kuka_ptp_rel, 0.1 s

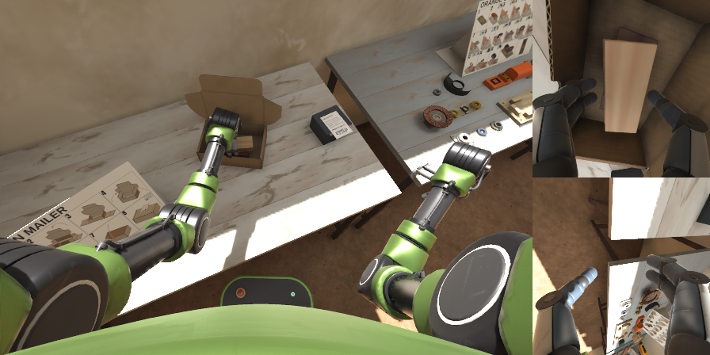R joints 36 5 105 -23 -104 -71, 454 -499 142, 42 0 -91, 75 55 35, 68, tips 0 -43 145, 12 42 147, -12 42 147. L joints -10 21 68 -13 -51 -159, 654 141 52, 0 0 -100, 99 11 0, 71, tips 0 46 145, 12 -42 147, -12 -41 146. Torso joints 737. Base. Camera 96 0 902, 44 1 -90, 2 -100 0

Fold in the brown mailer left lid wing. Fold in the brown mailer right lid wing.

R: GRIP(69.0)
L: GRIP(69.0)
